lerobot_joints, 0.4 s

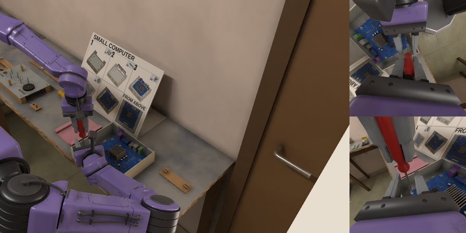R joints 72 46 68 122 147 -21 -71, 414 45 88, 39 86 -31, 91 -42 0, 36. L joints 116 27 65 113 83 82 -75, 414 47 159, 1 -1 -100, -76 65 -2, 24. Torso joints 755. Base. Camera -56 -701 974, 60 45 -66, 65 -75 8
{"right_j1.pos": 71.8, "right_j2.pos": 46.2, "right_j3.pos": 68.0, "right_j4.pos": 121.8, "right_j5.pos": 147.1, "right_j6.pos": -20.6, "right_j7.pos": -71.2, "right_grip.pos": 39, "left_j1.pos": 115.5, "left_j2.pos": 27.1, "left_j3.pos": 64.5, "left_j4.pos": 113.4, "left_j5.pos": 82.9, "left_j6.pos": 81.6, "left_j7.pos": -75.4, "left_grip.pos": 25, "t1.pos": 754.6, "forward.pos": 0.0, "left.pos": 0.0, "turn_left.pos": 0.0}

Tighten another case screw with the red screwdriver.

{"right_j1.pos": 72.1, "right_j2.pos": 46.1, "right_j3.pos": 67.8, "right_j4.pos": 121.9, "right_j5.pos": 147.5, "right_j6.pos": -20.9, "right_j7.pos": -71.2, "right_grip.pos": 7, "left_j1.pos": 117.0, "left_j2.pos": 25.9, "left_j3.pos": 62.8, "left_j4.pos": 112.5, "left_j5.pos": 85.0, "left_j6.pos": 81.1, "left_j7.pos": -139.2, "left_grip.pos": 12, "t1.pos": 754.6, "forward.pos": 0.2, "left.pos": 0.0, "turn_left.pos": 0.0}
